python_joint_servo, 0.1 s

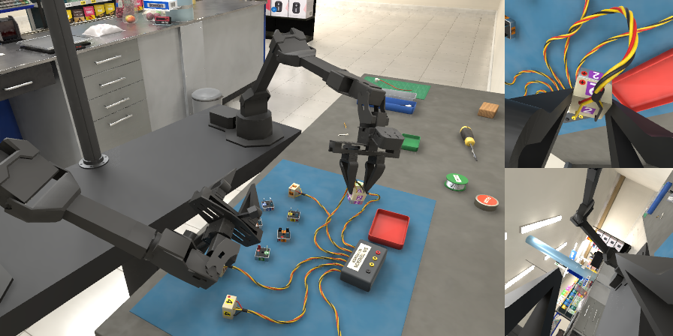R joints 33 47 74 108 91 106, 413 -8 166, -39 88 27, 52 45 -73, 50. L joints 23 35 59 17 69 -23, 576 195 108, 17 -37 -91, 68 71 -16, 28. Camera 824 -478 575, -54 66 -52, 78 63 0
right.servo_j([0.580, 0.826, 1.295, 1.890, 1.581, 1.854])
right.gripper.move(0.050)
left.servo_j([0.394, 0.618, 1.030, 0.303, 1.197, -0.409])
left.gripper.move(0.028)

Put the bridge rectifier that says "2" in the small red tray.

left.servo_j([0.413, 0.626, 1.068, 0.113, 1.058, -0.103])
left.gripper.move(0.018)
